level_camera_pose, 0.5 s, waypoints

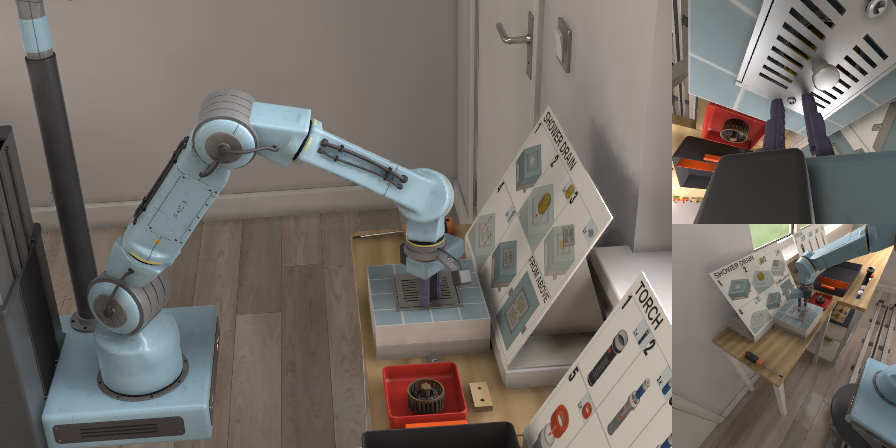R 98 989 1492, 0 100 0, 68 0 73, 18. Base. Camera 1078, -3 49 87, 100 5 0
R524747623500600500568500573018 B500500500

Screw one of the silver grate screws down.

R525747624500600500569500572000
